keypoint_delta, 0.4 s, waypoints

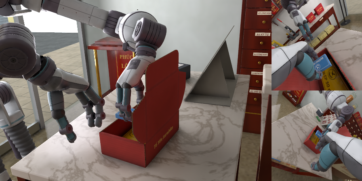R -152 320 597, 22 97 -14, 52 1 85, 60, tips 21 18 153, 30 98 155, 6 98 154. L -25 361 755, 7 99 -9, 51 4 86, 53, tips 22 -19 153, 30 -93 155, 6 -93 154. Base. Camera 482, -2 36 93, 100 6 0

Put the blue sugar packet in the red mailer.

R499500500502500499502500499t500500500i500500500m500500500 L497543499494500488508501511t501488498i500508499m500505499 B500500499
